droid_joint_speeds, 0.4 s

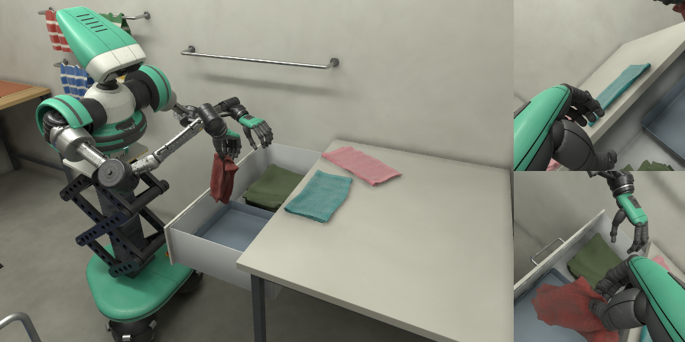R joints 78 12 -43 78 82 -96 -43, 533 27 354, -1 -1 -100, -14 99 0, 0, tips 18 44 123, 19 61 126, 4 56 124, -12 53 122, -27 54 109. L joints 10 45 8 126 49 -53 1, 545 264 296, 45 -13 -88, -82 32 -47, 49, tips 14 -15 124, 21 -79 126, 4 -79 125, -13 -79 122, -27 -82 109. Torso joints 181. Base. Camera 1197 -952 976, -42 76 -50, 89 46 -4

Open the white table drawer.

[0.09, -0.10, -0.25, -0.20, 0.13, 0.17, -0.20, 1.00, 0.000, 0.000, 0.000, 0.000, 0.000, 0.000, 0.000, 0.000, 0.000, 0.000, 0.000, 0.000, 0.000, 0.000, 0.000, 0.77, 0.34, -0.40, -0.67, 0.87, -0.38, -0.68, 0.45, 0.000, 0.005, 0.000, 0.000, 0.000, 0.000, 0.000, -0.004, 0.000, 0.000, 0.000, 0.000, 0.001, -0.004, 0.000, 0.001, 0.000, 0.000, 0.000]
